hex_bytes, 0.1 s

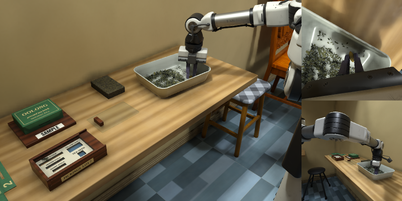R 164 579 1027, 0 100 1, 98 0 -22, 14. Base. Camera 1375, 0 57 82, 100 1 0

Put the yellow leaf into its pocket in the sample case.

800800800800800800E3E800800800
